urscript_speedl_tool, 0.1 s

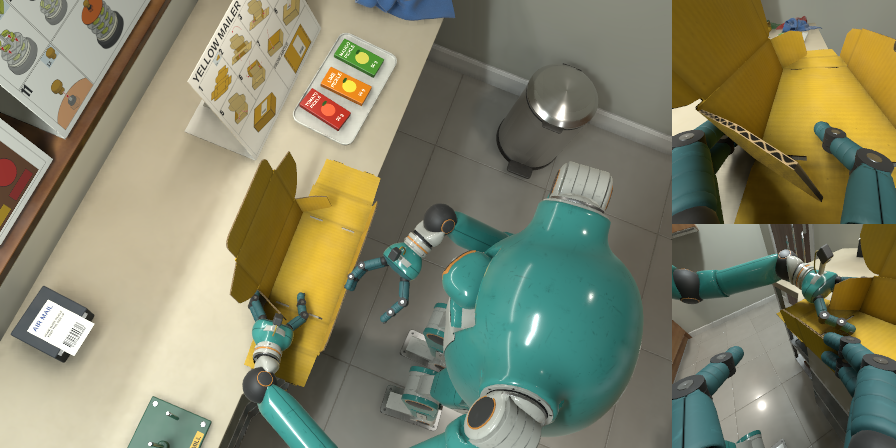R 200 1485 352, -63 36 -68, -67 19 72, 88, tips 0 -54 145, 12 51 147, -12 50 147. L 12 1550 379, 18 35 92, 96 14 -24, 74, tips 0 42 146, 12 -49 147, -12 -47 146. Base. Camera 2390, 8 94 33, 100 -9 0

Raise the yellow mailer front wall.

speedl(in_tool([0.019, 0.095, 0.050, -0.09, -0.53, 0.01]), a=5) # right
rq_move(73) # right
set_thumb([0.000, 0.000, 0.000]) # right
set_index([0.000, 0.000, 0.000]) # right
set_middle([0.000, 0.000, 0.000]) # right
speedl(in_tool([0.000, 0.000, 0.000, 0.00, 0.00, 0.00]), a=5) # left
rq_move(102) # left
set_thumb([0.000, 0.009, -0.001]) # left
set_index([0.000, 0.000, 0.000]) # left
set_middle([0.000, 0.000, 0.000]) # left
set_base([0.000, 0.000, 0.00])
